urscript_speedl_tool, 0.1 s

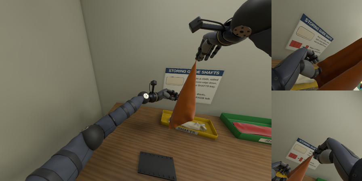R 282 39 425, 12 82 57, 28 -57 77, 0, tips 14 44 124, 22 52 126, 4 49 125, -12 47 122, -28 49 109. L 262 279 498, 93 24 -28, -31 10 -95, 22, tips 15 -29 124, 21 -66 125, 4 -66 125, -12 -66 122, -27 -69 109. Base. Head 0 25. Camera 1400, 0 42 91, 100 0 0

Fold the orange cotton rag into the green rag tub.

speedl(in_tool([0.000, 0.000, 0.000, 0.00, 0.00, 0.00]), a=5) # right
rq_move(255) # right
set_thumb([0.000, 0.000, 0.000]) # right
set_index([0.000, 0.000, 0.000]) # right
set_middle([0.000, 0.000, 0.000]) # right
set_ring([0.000, 0.000, 0.000]) # right
set_little([0.000, 0.000, 0.000]) # right
speedl(in_tool([0.000, 0.000, 0.000, 0.00, 0.00, 0.00]), a=5) # left
rq_move(219) # left
set_thumb([0.000, 0.000, 0.000]) # left
set_index([0.000, 0.000, 0.000]) # left
set_middle([0.000, 0.000, 0.000]) # left
set_ring([0.000, 0.033, 0.000]) # left
set_little([0.000, 0.024, 0.000]) # left
set_base([0.000, 0.000, 0.00])
set_head([0.00, 0.00])
